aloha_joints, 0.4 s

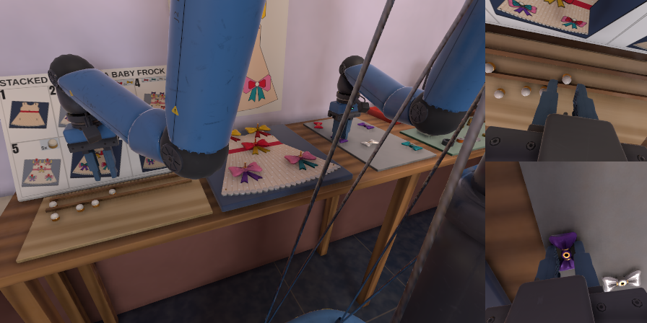R joints 12 2 99 0 -101 -12, 442 -290 13, 0 0 -100, 0 -100 0, 23. L joints 32 9 99 0 -108 -34, 423 431 61, 0 -1 -100, -4 -100 1, 24. Torso joints 747. Base. Camera -182 334 389, 80 -33 -50, -39 -92 -1
[0.562, 0.155, 1.735, 0.005, -1.894, -0.596, 0.25, 0.204, 0.041, 1.723, 0.000, -1.767, -0.202, 0.24, 0.747, 0.000, 0.000, 0.000]

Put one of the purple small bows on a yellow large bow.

[0.563, 0.155, 1.735, 0.005, -1.893, -0.596, 0.25, 0.191, 0.055, 1.816, 0.000, -1.873, -0.185, 0.00, 0.747, 0.000, 0.000, 0.000]
